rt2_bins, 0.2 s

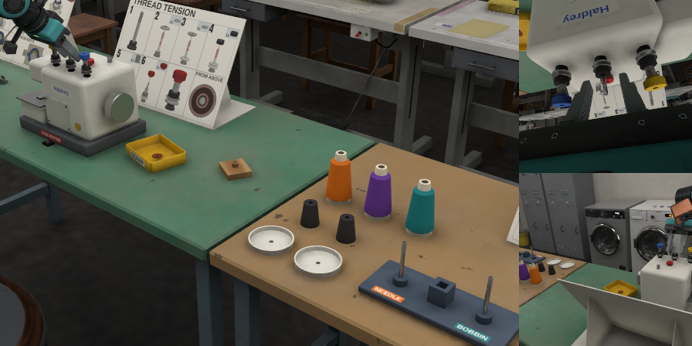R 458 -209 232, 61 -19 -77, 29 96 0, 40. Camera -930 -1293 819, 81 34 -47, 39 -92 0

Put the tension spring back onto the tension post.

0 150 117 131 128 128 128 163
